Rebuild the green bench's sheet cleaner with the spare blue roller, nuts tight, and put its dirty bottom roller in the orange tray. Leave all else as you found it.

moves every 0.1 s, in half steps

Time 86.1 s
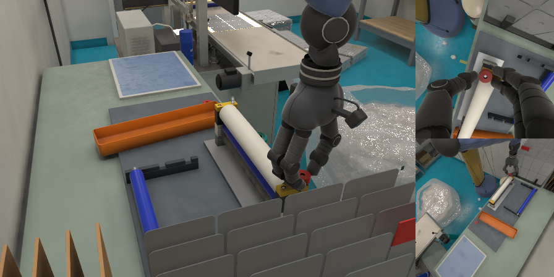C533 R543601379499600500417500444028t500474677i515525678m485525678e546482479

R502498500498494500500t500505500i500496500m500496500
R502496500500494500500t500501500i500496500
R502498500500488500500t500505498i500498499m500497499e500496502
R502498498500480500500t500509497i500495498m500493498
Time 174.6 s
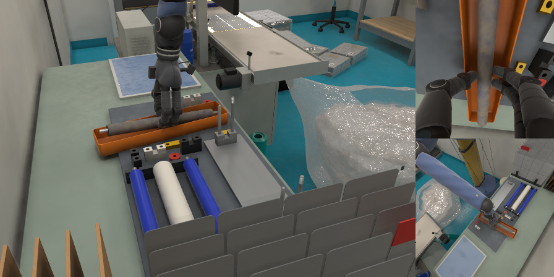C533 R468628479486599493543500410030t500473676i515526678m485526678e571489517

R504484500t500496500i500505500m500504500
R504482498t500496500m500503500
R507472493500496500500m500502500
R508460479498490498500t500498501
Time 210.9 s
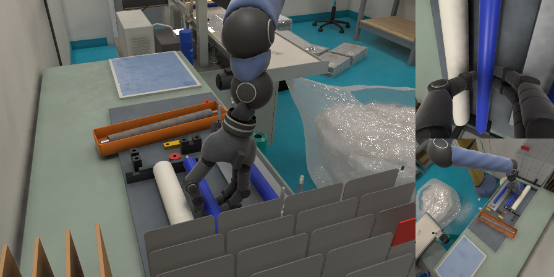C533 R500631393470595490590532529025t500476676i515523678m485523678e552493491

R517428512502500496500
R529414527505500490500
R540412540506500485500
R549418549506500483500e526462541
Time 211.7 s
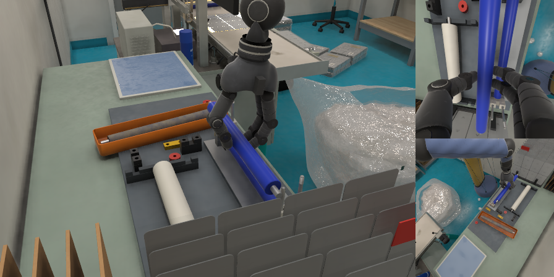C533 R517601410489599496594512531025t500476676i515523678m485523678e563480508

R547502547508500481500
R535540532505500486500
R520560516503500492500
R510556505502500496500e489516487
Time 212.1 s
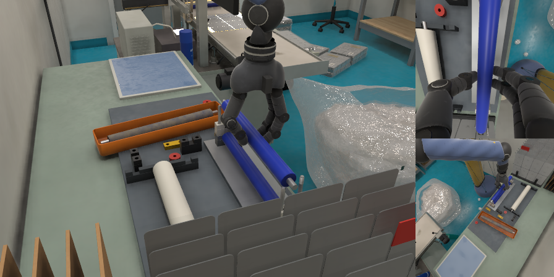C533 R524608417499600499595502531025t500476676i515523678m485523678e564482510

R504536500e491508489
R504518498e496506496
R504504500e500504500
R504498500
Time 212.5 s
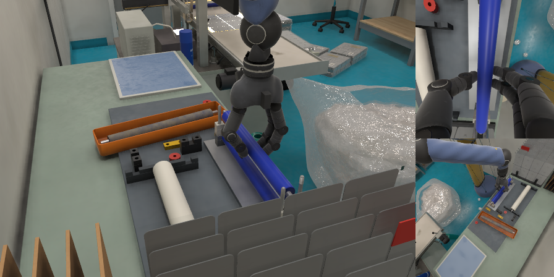C533 R525614418499600500595501531025t500476676i515523678m485523678e563483508

hold
hold
hold
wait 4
R504508498
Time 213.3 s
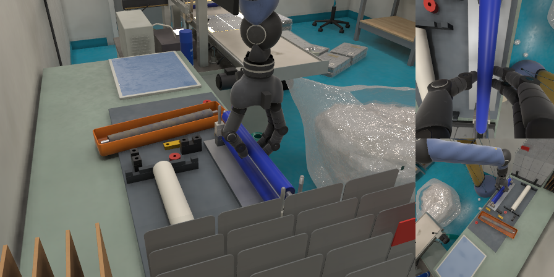C533 R525614418499600500595501531025t500476676i515523678m485523678e563483508

R504520498500500498500
R502524498
R502522498
R502516498
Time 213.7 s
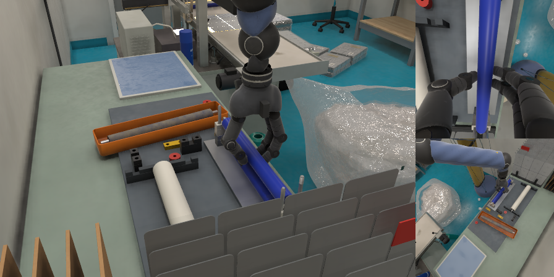C533 R525620417500600500595500531025t500476676i515523678m485523678e562485506

R504510498
hold
hold
hold
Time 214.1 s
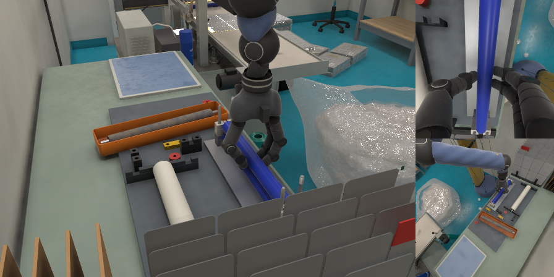C533 R525622417500600500595500531025t500476676i515523678m485523678e561486506

R502498500t500518494i500486496m500486496
Rt500506498i500495499m500495499
Rt500499500i500501500m500501500
Rt500498500i500502500m500502500
R502500498t500497500i500503500m500503500
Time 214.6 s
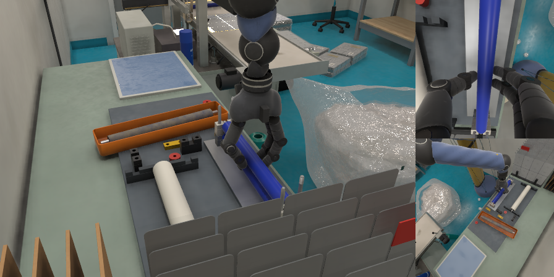C533 R525622418500600500595500531028t500474676i515525678m485525678e561486506

Rt500496500i500504500m500504500
Rt500496500i500504500m500504500
R504492498t500497500i500503500m500503500
R504474500t500498500m500502500
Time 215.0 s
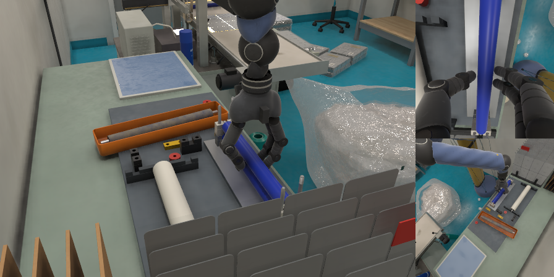C533 R525622417500600500595500531037t500469676i515529678m485529678e561486506

R502454500i500501500
R498438502
R487436505e507476511
R457452512500498500500
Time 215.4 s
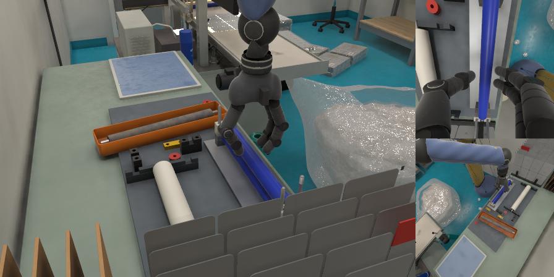C533 R523611418500600499595500531039t500468676i515530678m485530678e564482509

R426472518500498500500
R409492523500498502500
R403502524
R403508528500500504500
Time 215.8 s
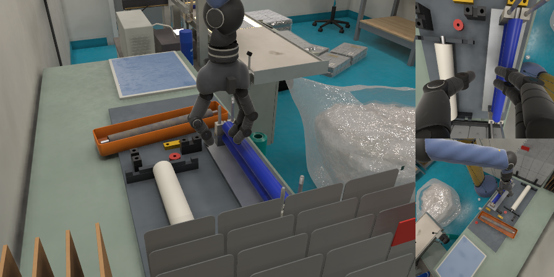C533 R505608423500600499595501533039t500468676i515530678m485530678e561481506

R403508528e477500471
R405508526500498504500
R401506526499498506500
R403508526
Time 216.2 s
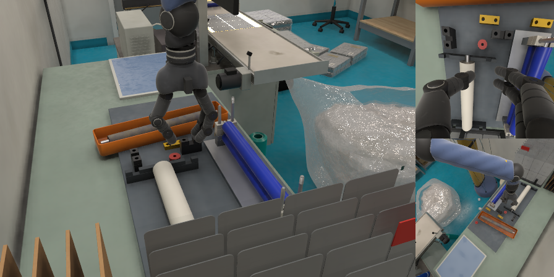C533 R483611429498600498594502533039t500468676i515530678m485530678e557482499

R403508526499500506500
R403514524499498506500
R409520525
R428524519502500504500
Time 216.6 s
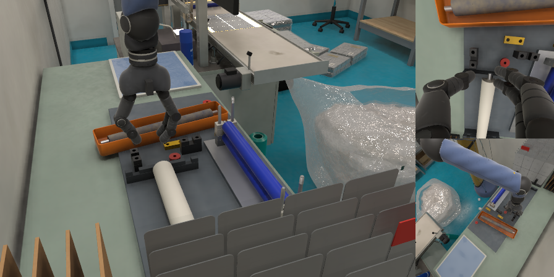C533 R463615434497600497594504534039t500468676i515530678m485530678e551484489

R448526513501500506500e475516453
R475524507e485518470
R492514503e490514481
R502506500e493512487
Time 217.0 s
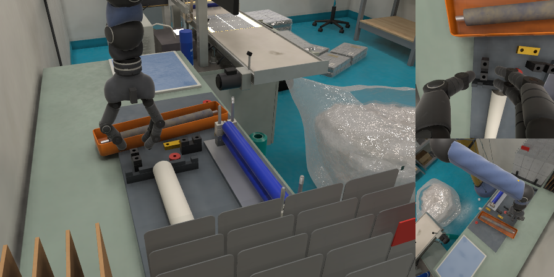C533 R455620436495600498594505534039t500468676i515530678m485530678e548486483

hold
hold
R504514498t500503500i500497500m500497500
R504530498t500506499i500495499m500495499
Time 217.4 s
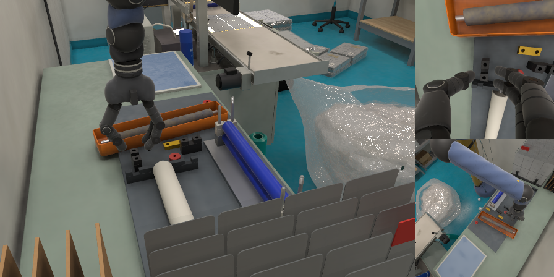C533 R455622436495600498594506534038t500469676i515530678m485530678e548487483

R504540498500502500500t500502500i500498500m500498500
R502536498t500506499i500494499m500494499
R502524498t500499500i500501500m500501500
R504514500m500501500
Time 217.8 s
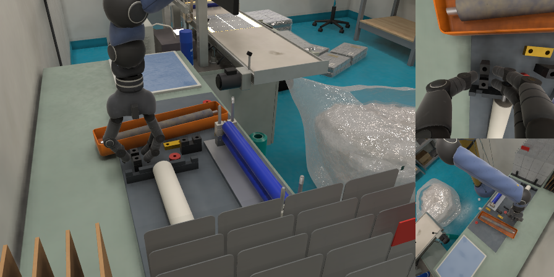C533 R455630436495600498594505534028t500474676i515525677m485525678e547492480

Rt500497501
R504498498
hold
R502496498
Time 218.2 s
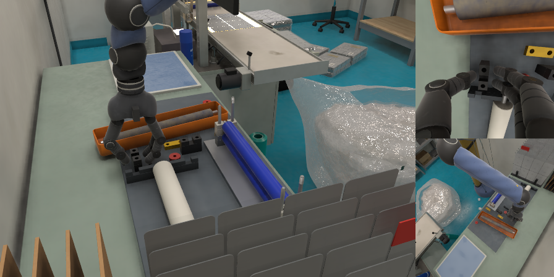C533 R455631436495600498594506534034t500471677i515528678m485527678e547492480

hold
hold
Rt500509500i500492500m500492500
R502494500t500512500i500489500m500489500
R502494500502500502500t500504500i500493500m500494500
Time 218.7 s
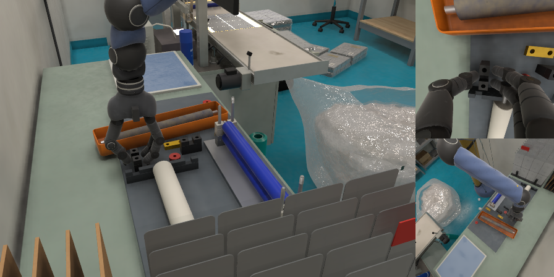C533 R454631436495600498594506534021t500478677i515522678m485521678e547492480

Rt500504498i500497499m500497499
Rt500508496i500496498m500495498
Rt500514495i500492497m500491497
Ri500492497m500491497
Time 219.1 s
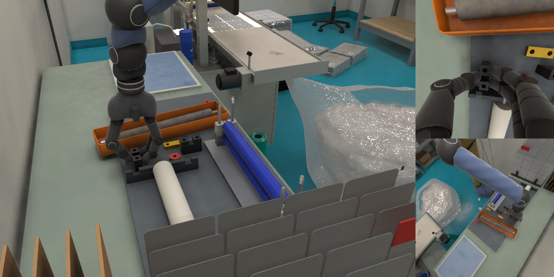C533 R454631436494600498594506534015t500481675i515519677m485519677e547492480

Rt500512496i500490497m500490497
Rm500489497
hold
Rm500489496
R502494498
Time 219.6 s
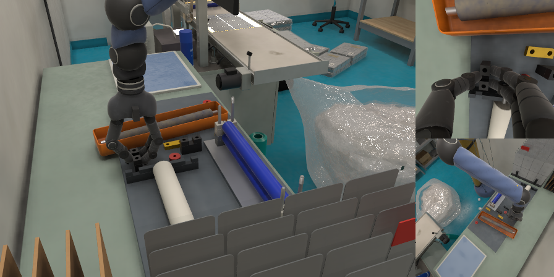C533 R454631436494600498594506534014t500482676i515518677m485518678e547492480

R504474496500502500500
R513452493500506500500
R534434479500516500500
R556428464500526500500
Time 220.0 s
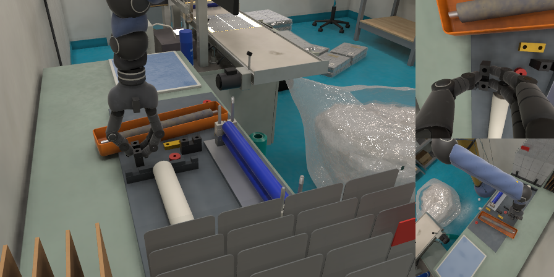C533 R457623434494600499596506528014t500482676i515518677m485518678e549488485

R570432449500536500500
R580444444500542498500e510486519
R585454441498544498500e506488515
R585460441498546498500e505494511
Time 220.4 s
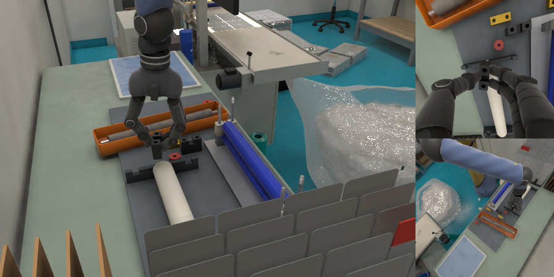C533 R471612425492600500600507504014t500482676i515518677m485518678e552484492

R587462439500546498500e504496504
R589464439500546496500e500498498
R589464437498546496500e493498491
R587466439498546498500
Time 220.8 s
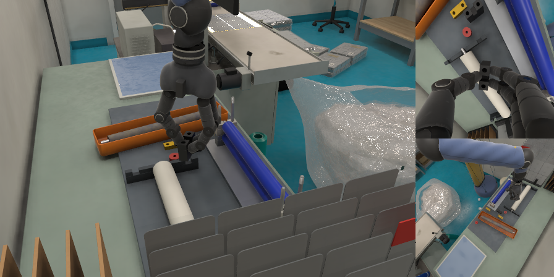C533 R489604412493600502595507470014t500482676i515518677m485518678e553482493

R587466437500546498500e490492483
R589466437500546498500
R589464437500546498500
R589468439500546498500
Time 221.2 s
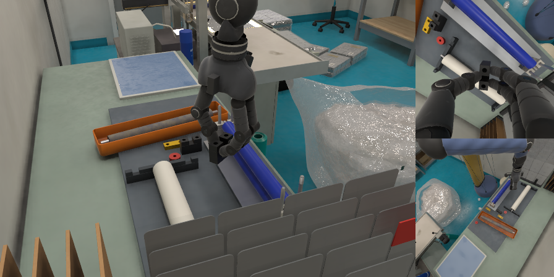C533 R506597400493600503580507440014t500482676i515518677m485518678e551481490

R589466437500546496500e475416447
R589468439500546496500e474408441
R598462432498554498500e476406437
R597466434500552498500e478438439
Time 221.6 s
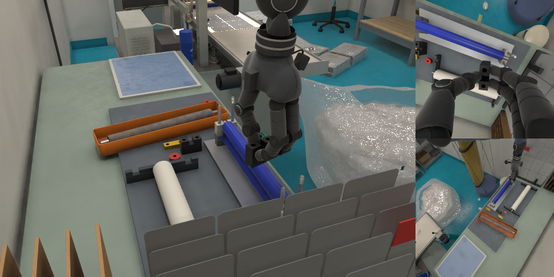C533 R524591387495600505556507418014t500482676i515518677m485518678e547467479

R575490452500538496500e483482454
R554506463500528498500e485502468
R530518481498516498500
R513516491498506498500
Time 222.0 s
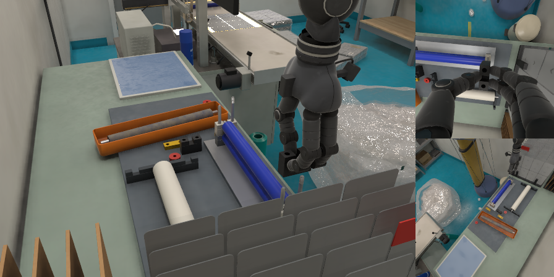C533 R538591377497600506532506406014t500482676i515518677m485518677e544465472

R504508496500502498500
R504500496
hold
hold
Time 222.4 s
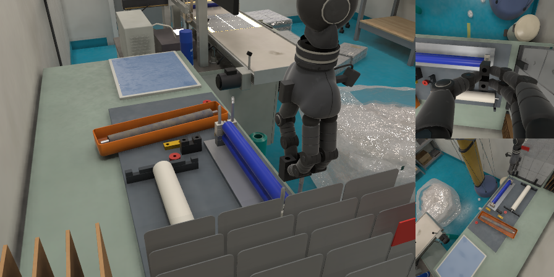C533 R538592377498600506531506405014t500482676i515518677m485518677e543466470

hold
hold
R502502498506500503500
R500504496510500503500
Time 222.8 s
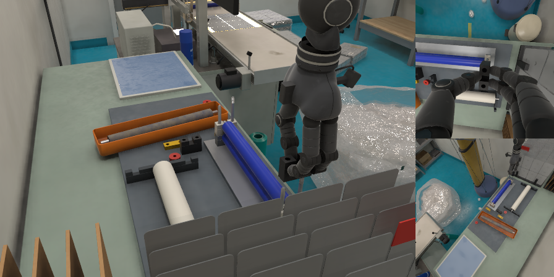C533 R538593377497600508531509405014t500482676i515518677m485518677e543466469

R501504494508500503500
R502502496
R504504500
R504504502
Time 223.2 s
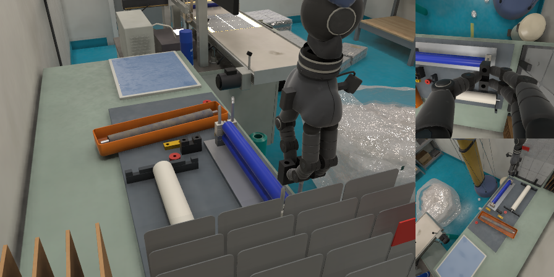C533 R538594377496599510531511406014t500482676i515518677m485518677e541466465

R502506500
R502504498
hold
hold
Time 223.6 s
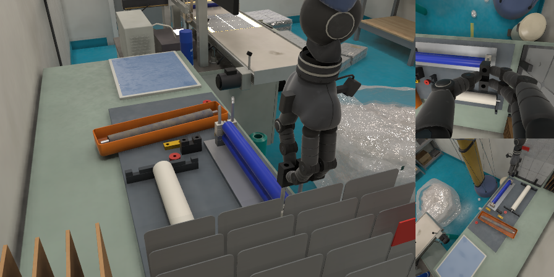C533 R538596376496599510531511406014t500482676i515518677m485518677e541467465

hold
hold
R502514500
R502532500
R504546500502500500500e493524487
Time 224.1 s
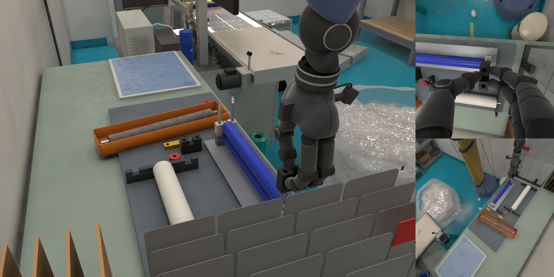C533 R538600377496599511531511406014t500482676i515518677m485518677e541469464

R504548498
R502544496
R502538498
R504524500
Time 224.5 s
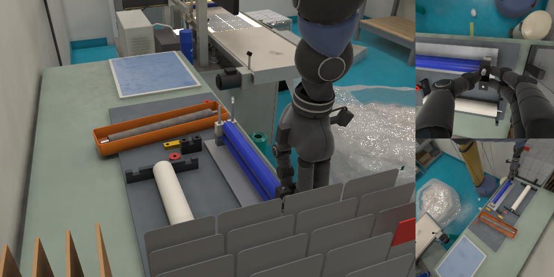C533 R538610377496599511531512406014t500482676i515518677m485518677e539474461

R504514500
hold
R504500498
hold
hold
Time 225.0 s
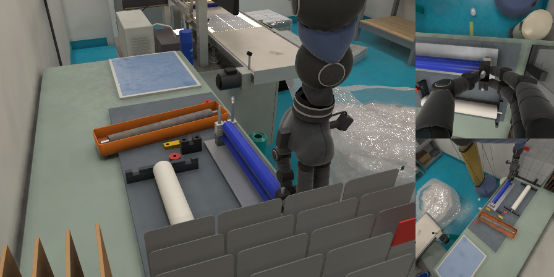C533 R538611377496599511531512406014t500482676i515518677m485518677e539475461

Rt500509497i500494498m500492497
R502500500t500503499i500498499m500497499
Rt500499500i500501500m500501500
Rt500498500i500502500m500502500
Rt500497500i500503500m500503500
Rt500496500i500504500m500504500
Rt500492500i500507500m500507500
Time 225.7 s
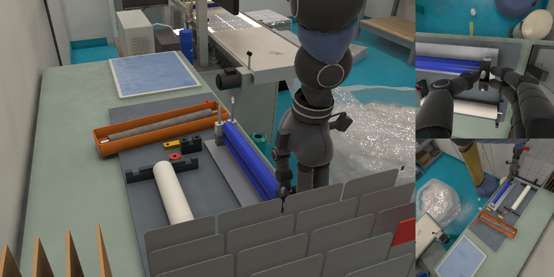C533 R538612377496599511531512406020t500478676i515521677m485521678e539475461

R504494498
R504474496t500496500
R505450494e503474506
R505428494e506460515
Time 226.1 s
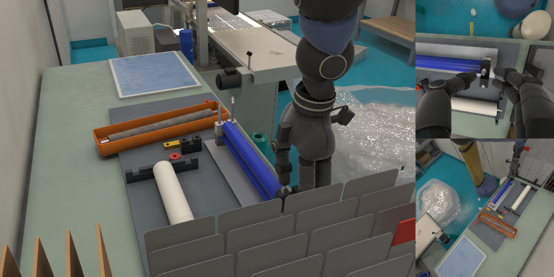C533 R538607376496599511531512406033t500471676i515527677m485527678e540473462

R500420502e510460521
R483442528500500500500e517474544
R464474555e523492565
R452504577498500498500e530510580
